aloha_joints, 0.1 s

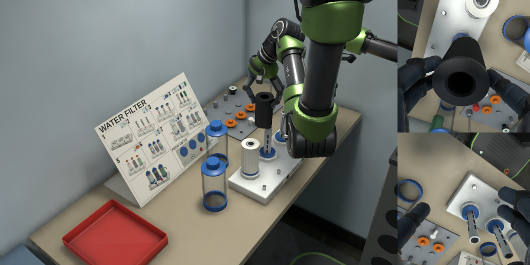R joints -4 -38 136 -31 -76 -123, 260 -261 1040, -2 3 -100, -63 78 4, 79, tips 0 -49 146, 12 47 147, -12 47 147. L joints -51 -1 115 -35 -98 -121, 364 -38 1078, -5 -1 -100, 95 31 -5, 47, tips 0 31 144, 12 -33 146, -12 -33 147. Torso joints 833. Base. Camera -190 897 1774, 53 -59 -60, -77 -63 -6
[-0.885, -0.017, 2.008, -0.606, -1.703, -2.110, 0.37, 0.000, 0.031, 0.144, 0.012, -0.033, 0.146, -0.012, -0.033, 0.147, -0.064, -0.672, 2.376, -0.542, -1.322, -2.151, 0.63, 0.000, -0.049, 0.146, 0.012, 0.047, 0.147, -0.012, 0.047, 0.147, 0.833, 0.000, 0.000, 0.000]

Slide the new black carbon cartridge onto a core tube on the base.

[-0.933, -0.003, 1.967, -0.602, -1.679, -2.098, 0.26, 0.000, 0.011, 0.138, 0.012, -0.015, 0.142, -0.012, -0.015, 0.143, -0.064, -0.672, 2.376, -0.541, -1.322, -2.151, 0.63, 0.000, -0.049, 0.145, 0.012, 0.048, 0.147, -0.012, 0.048, 0.147, 0.833, 0.000, 0.000, 0.000]
